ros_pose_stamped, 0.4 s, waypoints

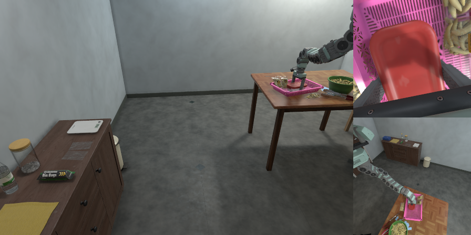R 257 -569 823, 0 0 -100, 54 -84 0, 97. Base. Camera 712 1595 1659, 28 -82 -50, -95 -30 -5
pose: {position: {x: 0.2572, y: -0.5687, z: 0.8226}, orientation: {x: -0.960, y: -0.279, z: 0.002, w: 0.002}}
gripper: {position: 0.0971}
base: {forward: 0.0000, left: 0.0000, turn_left: 0.000}

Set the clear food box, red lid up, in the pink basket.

pose: {position: {x: 0.2571, y: -0.5686, z: 0.8196}, orientation: {x: -0.960, y: -0.280, z: 0.002, w: 0.000}}
gripper: {position: 0.1100}
